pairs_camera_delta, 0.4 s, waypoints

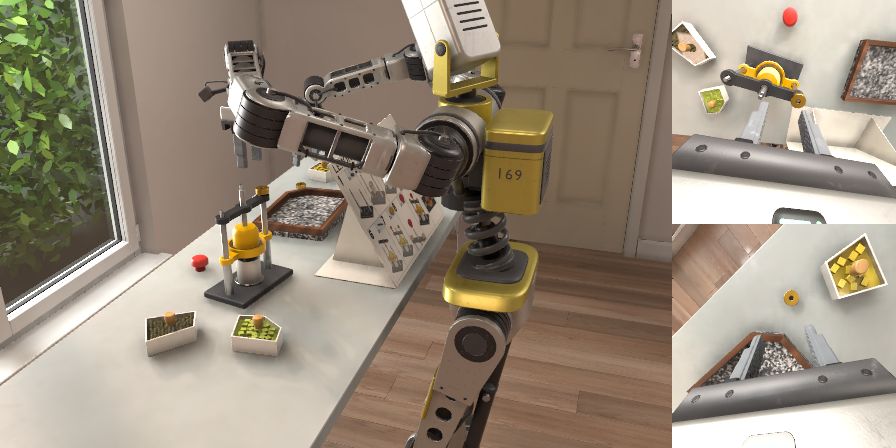R -84 -183 2035, -14 82 56, 74 -29 61, 57. L -179 -136 1506, 3 92 40, 46 -37 81, 43. Base. Camera 1633, -3 -92 -40

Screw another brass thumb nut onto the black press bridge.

R: position x=-19 y=+21 z=+71 rotation rx=+1.7 ry=-1.9 rz=+1.0 | L: position x=+0 y=+0 z=+0 rotation rx=+0.1 ry=-0.1 rz=+0.0
